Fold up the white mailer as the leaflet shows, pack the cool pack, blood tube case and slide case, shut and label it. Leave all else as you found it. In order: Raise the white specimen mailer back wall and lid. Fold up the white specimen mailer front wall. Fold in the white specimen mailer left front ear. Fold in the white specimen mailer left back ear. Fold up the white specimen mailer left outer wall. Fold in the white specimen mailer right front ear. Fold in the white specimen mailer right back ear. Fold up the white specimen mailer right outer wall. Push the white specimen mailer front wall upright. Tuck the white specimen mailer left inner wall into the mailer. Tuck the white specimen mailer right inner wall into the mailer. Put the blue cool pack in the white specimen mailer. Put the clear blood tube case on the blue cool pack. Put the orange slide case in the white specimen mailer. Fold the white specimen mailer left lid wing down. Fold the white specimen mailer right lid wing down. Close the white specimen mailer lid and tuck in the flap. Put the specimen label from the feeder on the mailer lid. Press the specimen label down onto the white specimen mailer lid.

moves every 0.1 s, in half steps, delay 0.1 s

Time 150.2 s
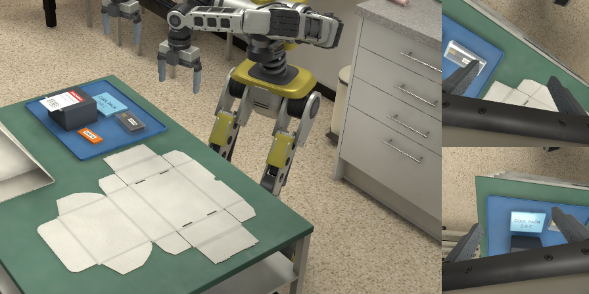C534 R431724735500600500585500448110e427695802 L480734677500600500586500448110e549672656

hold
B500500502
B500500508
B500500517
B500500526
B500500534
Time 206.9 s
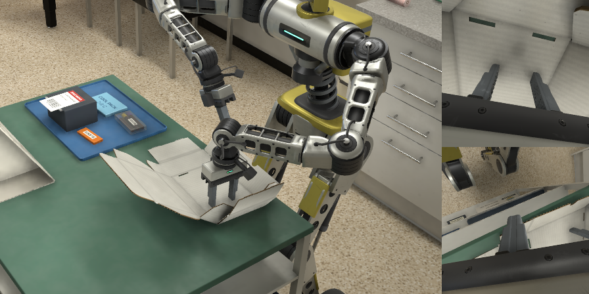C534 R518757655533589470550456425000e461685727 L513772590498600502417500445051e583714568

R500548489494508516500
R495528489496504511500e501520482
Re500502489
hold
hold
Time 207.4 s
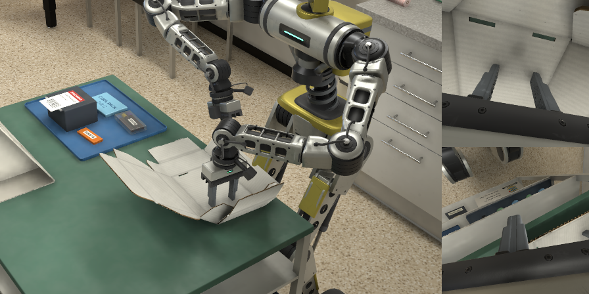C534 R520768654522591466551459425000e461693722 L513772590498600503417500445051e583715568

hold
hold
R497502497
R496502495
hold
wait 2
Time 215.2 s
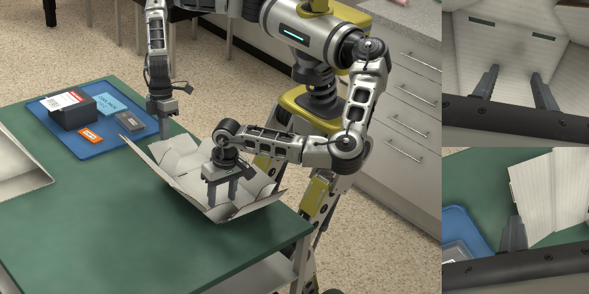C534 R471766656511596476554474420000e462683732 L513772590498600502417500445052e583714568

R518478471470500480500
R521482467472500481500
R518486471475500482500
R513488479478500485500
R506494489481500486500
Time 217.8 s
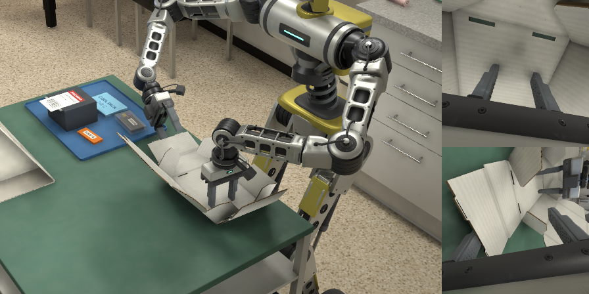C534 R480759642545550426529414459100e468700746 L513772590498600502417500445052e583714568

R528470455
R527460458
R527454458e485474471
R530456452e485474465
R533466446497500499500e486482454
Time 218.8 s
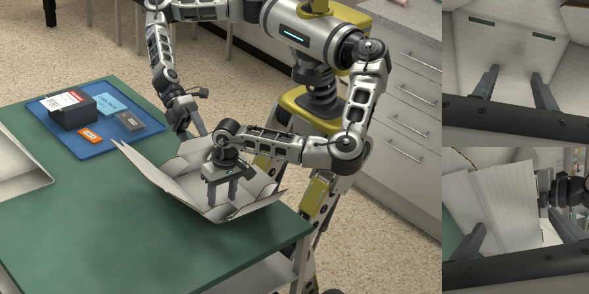C534 R497746616546549425528413460101e461694723 L513772590498600502417500445052e583715568

R516520476e502516475
R501510502500500500500e501502502
R489502529503500503500
R483502562509500505500
R486498584513500505497
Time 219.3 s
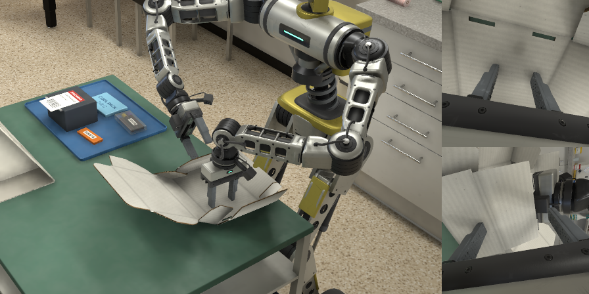C534 R499748615545550426529413459100e461693720 L513772590498600502417500445052e583714568

R507500597517500508500
R528504595518500512482
R531502567515500509500
R525500537511500506500e506444493
R523502523509498507500e504446479
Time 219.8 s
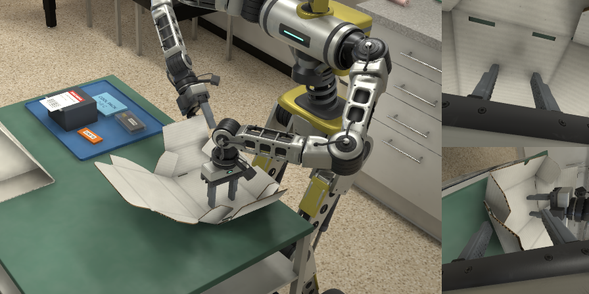C534 R503748637540563433536422448080e462676733 L513772590498600502417500445052e583714568

R521500524509498505500e506448480
R520500522509500505500e505462487
R522500521509500505500e502494506
R523500518509498507497e498516520
R525498507505480517500e497512497
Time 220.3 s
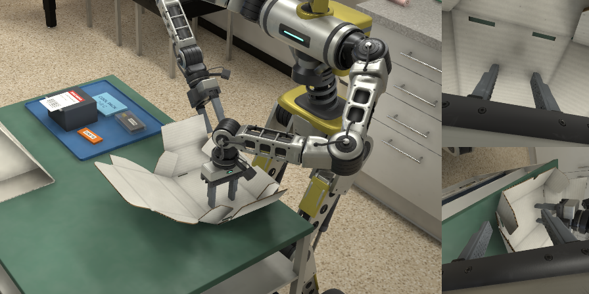C534 R509747644537570438540428443080e463666730 L513772590498600502417500445052e583715568

R529496492500458530497e494496466
R532496484499446538500e495502448
R532498484500444539497e495506443
R530500483499444538500e499492433
R526502480499444538497
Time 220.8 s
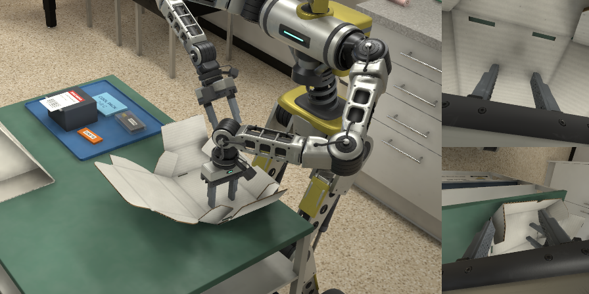C534 R517746643535581453576446464071e462668722 L513772590498600502417500445052e583715568

R522506475499444538500
R520508472499446538497
R517512469499446538500
R514516466499444538497e539474409
R512520462499444538500e542476412
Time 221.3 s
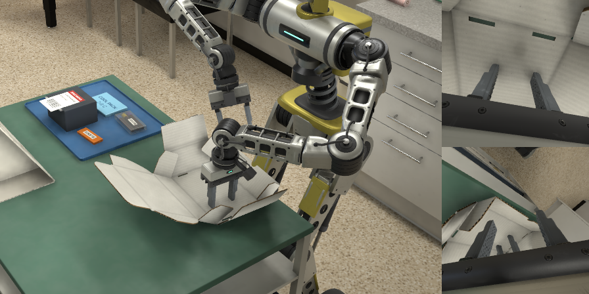C534 R524748637524592468597478511065e467661698 L513772590498600502417500445052e583715568

R509520461499446538500e548482418
R507516466499454533500e543488433
R506512473498464525500e536492452
R502508484499480513500
R499504494500494504497
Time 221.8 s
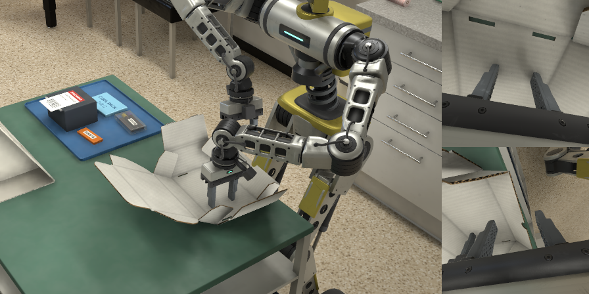C534 R527752628507596474583509554062e478656679 L513772590498600502417500445052e583715568

R498502496500498500497
hold
R497502499
hold
hold
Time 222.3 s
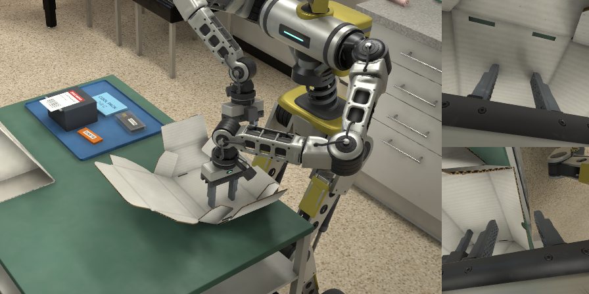C534 R527753627506597475581510557059e479656677 L513772590498600502417500445052e583715568

hold
R496514495497502503500
R492528492494502507500
R490542491494500511500
R487550490491500515500
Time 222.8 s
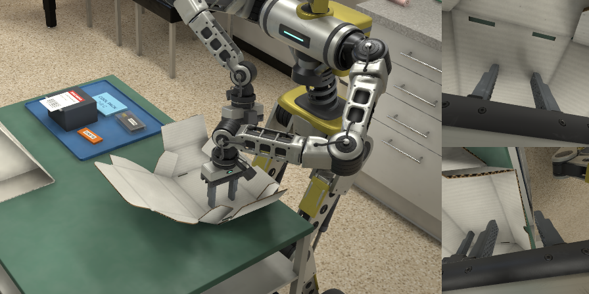C534 R526757627502596472581515556059e479658676 L513772590498600502417500445052e583715568

R487552490489502516500
R487548490490502513477
R487528490491500510500
R487508490493500509460
R484498489495500509476
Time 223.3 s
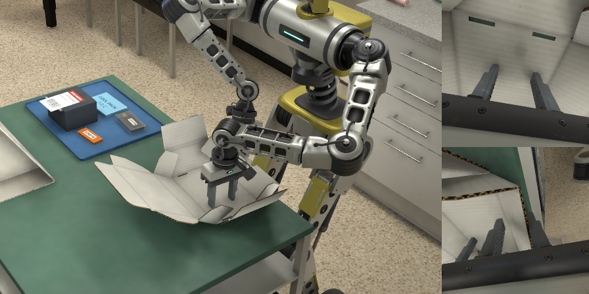C534 R523767625490593464579530554022e481668669 L513772590498600502417500445052e583715568

R484498487496500506481
R487500490e504494498
R497506497 L503524503
L503500501
R494506496 L503472501504498500503
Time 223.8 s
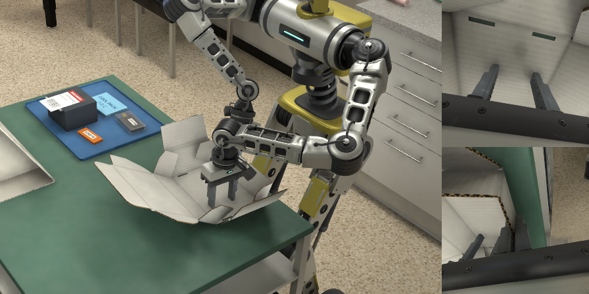C534 R520766623486591461578534553003e481667669 L513772590498600502417500445052e583715568

R495508498506500493500 L500430500
R496508500512500486500 L500402500505498502504
R495510498516500478500e484502518 L502394495
R495510498520500472500e473516527 L506398484509498500510
R495512498520502472500e467532530 L516410462516496502500
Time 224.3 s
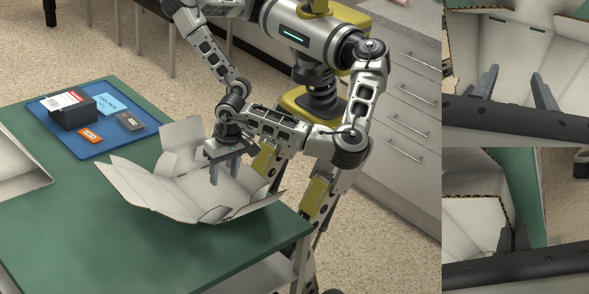C534 R519765622497595469581520556003e480665672 L514750589497600506417501444052e583708565

R496512502517500473500e467542530 L529424437524494505514
R492512512512496482500e474532526 L539440420531492506500
R488512527505492491500 L544460416535490506520
R481512541501488497500 L546498421543488508500
R474512551501486497500 L544536431550486509516
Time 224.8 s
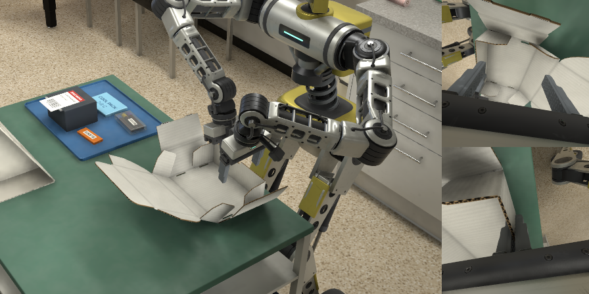C534 R517765624512597479580503560003e473670679 L523733571490594532421513440091e596701560

R470512552501486497500e469514555 L532566449549486507500
R472512551501486497500e469520559 L516580471543486508500
R476512545503486497500e476520550 L489578500531490506500
R483512536503490497500e480522544 L469568520521494504500
R491512524e489520524 L463554525514496503500
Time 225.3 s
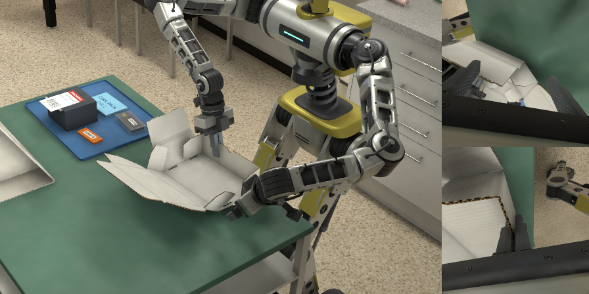C534 R510765636515597481571503570003e466671693 L527751563479574564427531440107e602710562

R497512512501498497500 L472540521509496500500
L485522511504498500500
hold
hold
hold
L497500499
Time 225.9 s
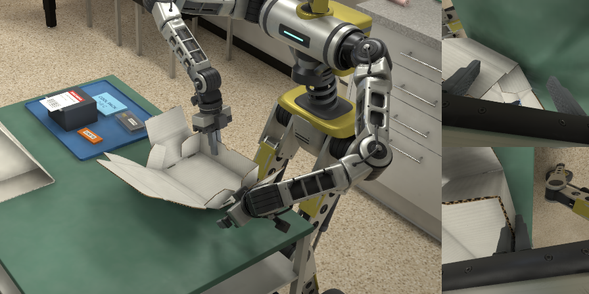C534 R509765637515597481570503571003e464673696 L522758566477569568427534441107e597715565

L496500502502498499500
L492502506512494497500
L484506513522490495500
L473508527535484496500
L464506537546476495500
L460506539545478498500
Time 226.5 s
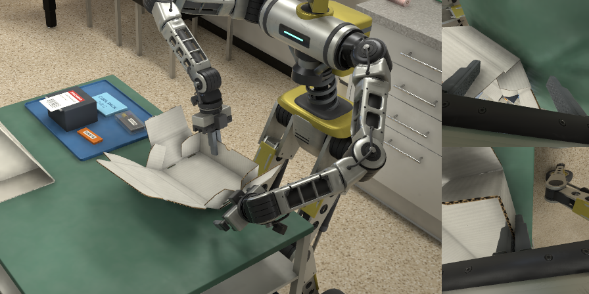C534 R509765637515597481570503571003e464673696 L519759570473558577433546442107e593718567

L459504535537484499500
L463500531522498501500
L470498526511510504500
L482496519504508505500
L496494515504500500488
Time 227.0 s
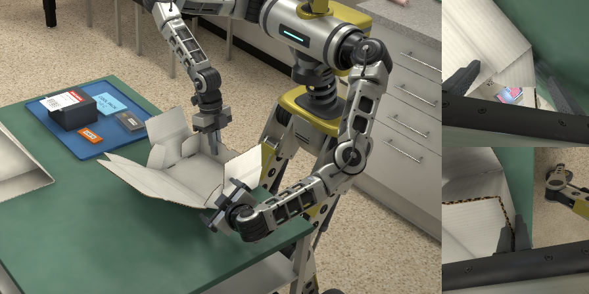C534 R509765637515597481570503571003e464673696 L509759579467535588437562452107e583723573

L506486519511498495500
L510478528516496491484e534510494
L514474531518484492500e569518492
L516478532515472495491
L512488532510456502500
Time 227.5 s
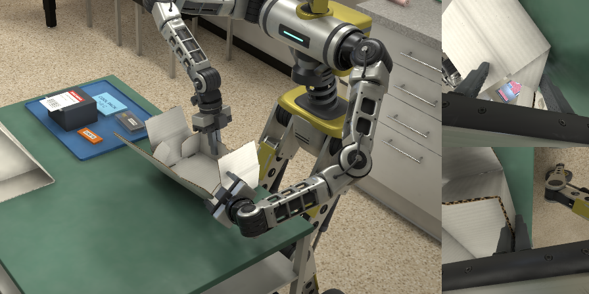C534 R509765638516597481570502572003e464673697 L511755584464527589442569456081e591726572

R501512502502502499500 L505502531496444511500
L503514527471448523500
L502522525448460531521
R500512500 L507522512445468519500e577478506
L514514498455472502513
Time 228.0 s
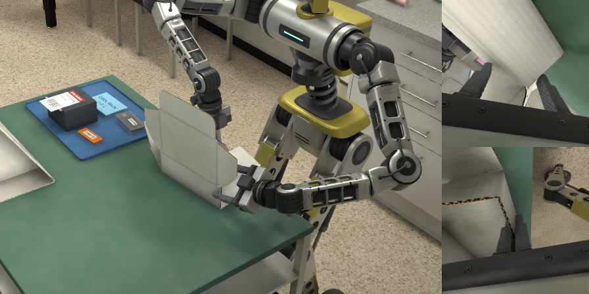C534 R509765638516597482569502572003e464673697 L512755591425529560458550424072e622730576

L515508495470474491500
L515506500483476486500
L517506504488478483500
L517504508491478480485
L514502512497478473500e503500501
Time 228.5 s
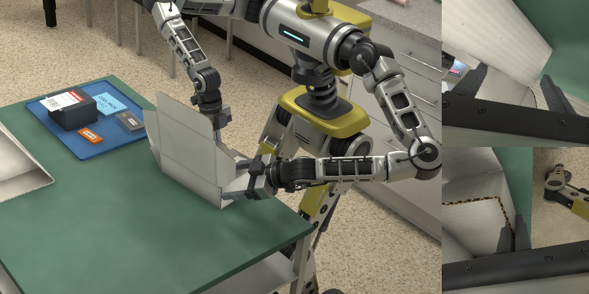C534 R509765638516597481569502572003e464673697 L516756592417546532481531407085e632717571

L512504508499476468490e493522509
L510506509501474462500
L510506509506472458494
L510504509513472455500
L509504507517472453495
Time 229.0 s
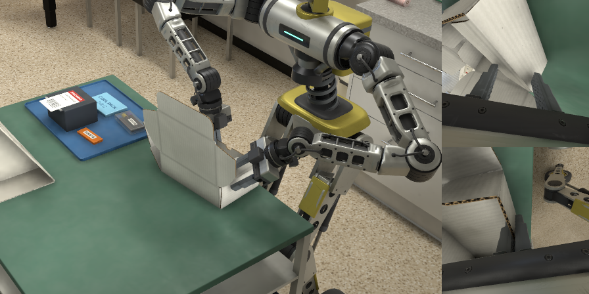C534 R509765638516597482569502572003e464673697 L519755596429569515513534407055e629721571

L507502510520470454500
L507502510522468460497
L507502512524466466500
L507502512524462470511
L494504507505466481500
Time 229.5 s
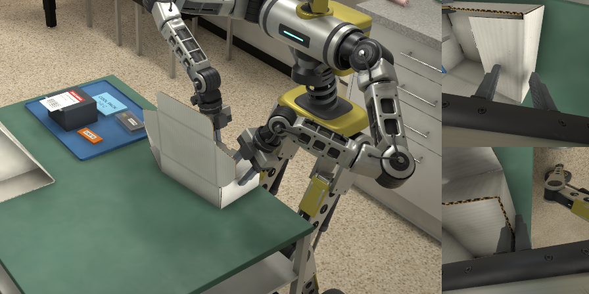C534 R509765638516597482569502572003e464673697 L522755598456588514552539424047e613725570

L477506497474476496500
L473504494467488504500
R500512500502502499531
hold
hold
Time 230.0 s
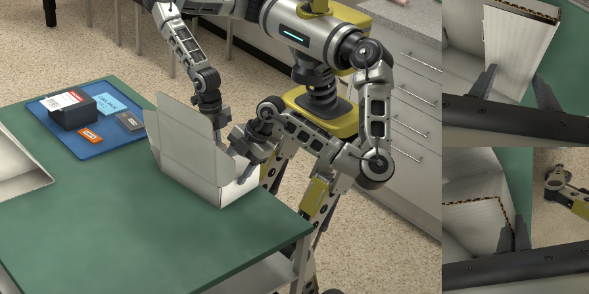C534 R509765638516597482569502572003e464673697 L519756599460591497568528432058e603728572

L499502498
R500500500500500500510
R496474502501500502500
R492432506503500503507
R475414507507500506500
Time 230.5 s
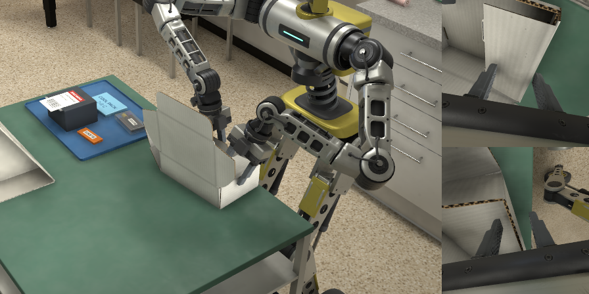C534 R509765638516597483570502571044e464672697 L518756599460591497568528432058e603728572

R452424505510502509500
R428452499512502508500
R407482492512500508503e499494513
R409502491510500509500e500498504
R425506493508500508500
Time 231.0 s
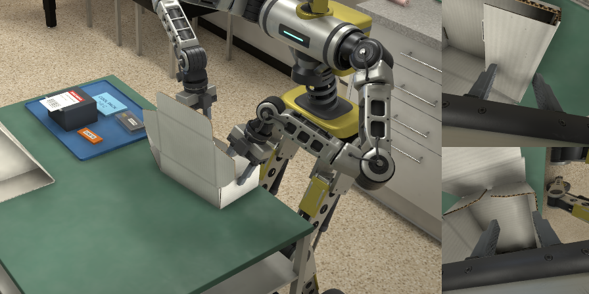C534 R493749639509599491570500571054e465664704 L518756599459591497568528432058e603728572

R452502495507500506500
R480502498
R496502500
hold
R500500500
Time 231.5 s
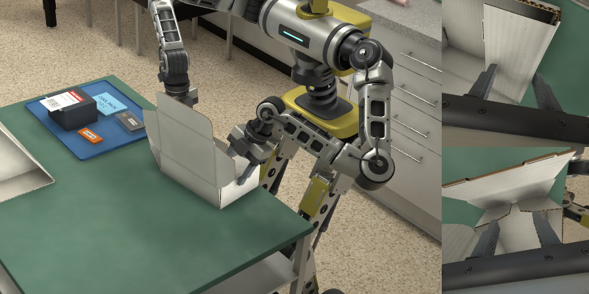C534 R482750638505600496570499571054e465664704 L518756599459591497568528432058e603728572

hold
hold
R503500501
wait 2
R500502500500500500496
R501516497500496500500
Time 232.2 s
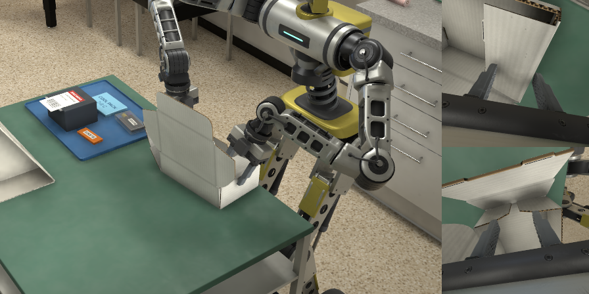C534 R483749638505600496570500571054e465664704 L518756599459591497568528432058e603728572

R501532497500494500497
R499536498500496500500 L500502500500498500500
R499530498500498500486 L499504503494496501496
R502524499 L496512502467492504500
R504522498500500500488 L496520500441490506490
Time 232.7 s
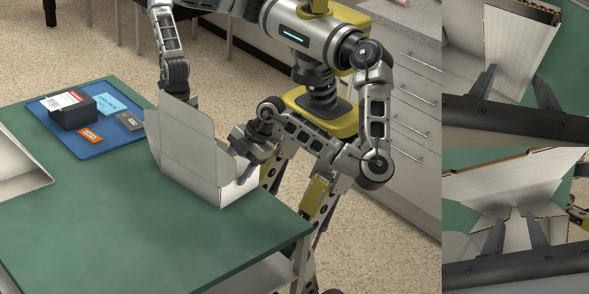C534 R483755637505600496568500573032e464668702 L519756599459591495569527433055e603728572

R504526498499502498500 L495522498450492504500
R504520498499504498500 L499524498472496501482
R504520498502502499500 L505530491487500495500
L509534492493502490490
L513524486495500493480
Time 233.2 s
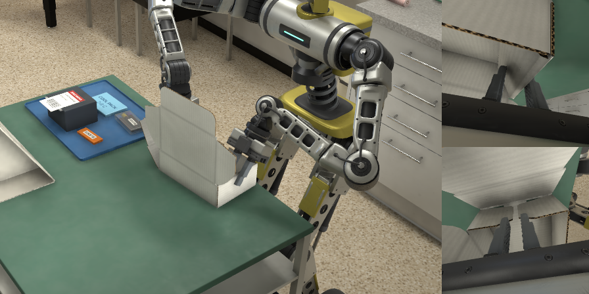C534 R483757636505600495569501572019e464669701 L519761598459582461572504431029e597732576

L513518486498500496490
L515516485499498494490
L517514484499498492490
L513512486499498492490
hold
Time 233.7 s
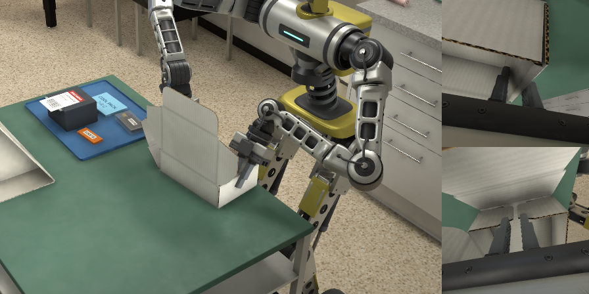C534 R484757636505600495569501572017e464669700 L521762596458582460572503430020e599732575

hold
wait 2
L506508493
L504504494
L504500494
L506498493
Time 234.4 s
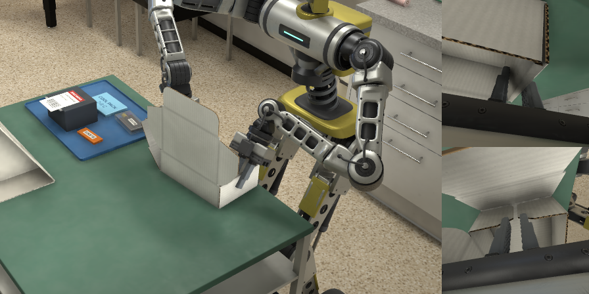C534 R484757636505600495569500572017e464669700 L521762596459582460572503431020e599732575

L506498493
hold
hold
L504506494e498492494
L502508495
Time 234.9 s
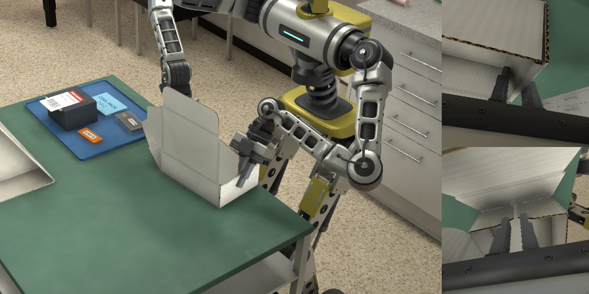C534 R484757636505600495569500572017e464669700 L521761596460583460572502431019e599732575

L504504494
L503500492
L503498492
hold
hold
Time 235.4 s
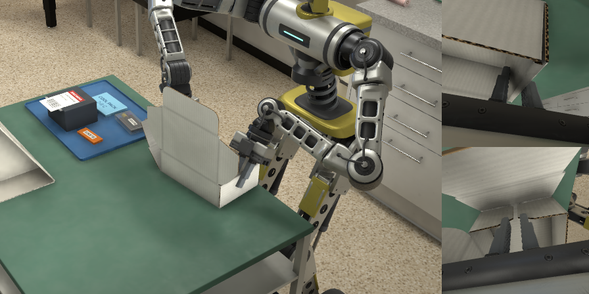C534 R484757636505600495569500572017e464669700 L521761596460583460572502431019e599731574

hold
hold
L504510494
L506518493
L505520491
L505522491
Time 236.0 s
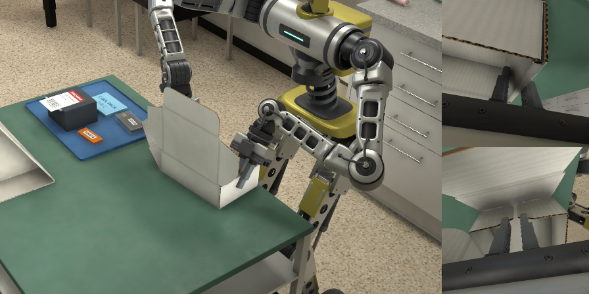C534 R484757636505600495569500572017e464669700 L521762596459582461572503431018e599731574

L505524491
hold
hold
L504516494
L503508497
L502502495
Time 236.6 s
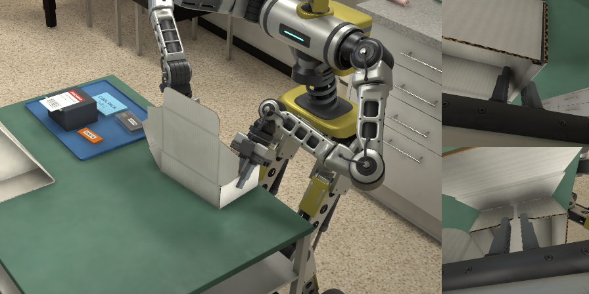C534 R484757636505600495569501572017e464669700 L521762596459582460572503431018e600731574

L502498495
hold
hold
hold
L500506496
L501508497
